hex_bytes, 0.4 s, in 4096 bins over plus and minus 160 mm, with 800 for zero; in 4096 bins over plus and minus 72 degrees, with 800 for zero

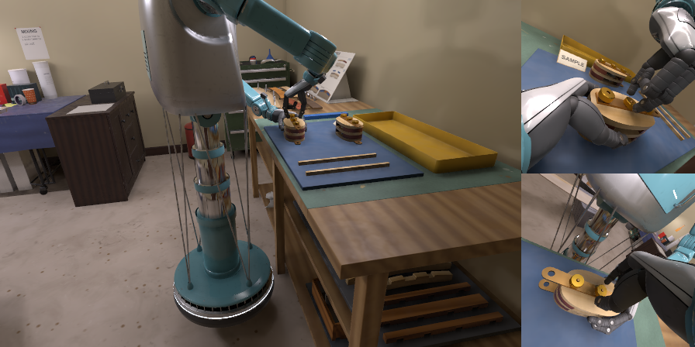R 117 308 1212, 0 100 1, -97 0 23, 17, tips 15 25 125, 15 70 126, 6 43 74. L 114 365 1230, 11 31 -95, -99 -6 -13, 71, tips 16 -3 124, 22 -90 125, 4 -88 125. Base. Camera 1266, -2 41 91, 100 5 0

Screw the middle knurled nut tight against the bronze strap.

7E08087F88008012B9D1D8008008008008008008008008008008008008008008006C2800800800800800800800800800800800800
